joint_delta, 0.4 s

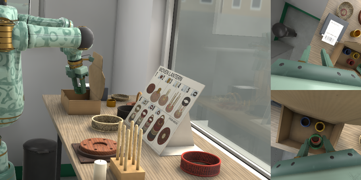R joints 97 -10 -105 84 102 -82 91, 419 144 104, 23 11 -97, 51 -86 2, 44. L joints 107 86 -101 115 109 -94 70, 425 447 181, 24 5 -97, 20 -98 0, 35. Torso joints 361. Base. Camera 53 -1768 535, 31 93 -21, 95 -30 8

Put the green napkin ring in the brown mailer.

R416376482328457521462490 L500500500500501500500500 B500500500
